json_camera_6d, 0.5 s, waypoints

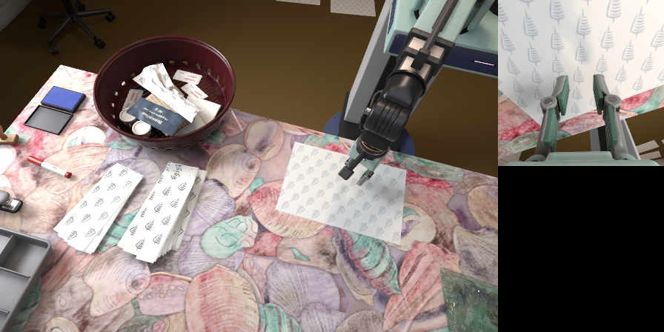R 277 22 918, -2 51 86, -73 -59 33, 31. Camera 1598, 2 -51 -86
{"arm": {"position": [0.277, 0.022, 0.918], "rotation": [-0.679, 0.623, -0.388, -0.733, -0.592, 0.335], "gripper": 0.031}}

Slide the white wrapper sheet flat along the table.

{"arm": {"position": [0.279, -0.040, 0.813], "rotation": [-0.679, 0.623, -0.388, -0.733, -0.592, 0.335], "gripper": 0.096}}
